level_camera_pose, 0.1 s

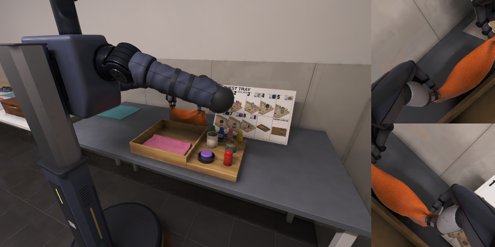R 77 389 980, -6 100 2, 22 0 98, 0, tips 16 37 124, 16 56 124, 7 45 63, -10 43 56, -22 42 51. L -88 389 1055, 5 100 -3, -59 0 -81, 0, tips 15 -39 125, 16 -55 126, 6 -45 63, -10 -43 56, -22 -42 51. Base. Camera 534, -1 43 90, 100 2 0
R519597495494600502522500598000t500500500i500500500m500500500r500500500l500500500 L478597514505600497441500419000t500500500i500500500m500500500r500500500l500500500 B500500500

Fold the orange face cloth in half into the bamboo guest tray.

R519597495494600502521500598000t501514495i502487495 Lt502478492i504521491m500501500
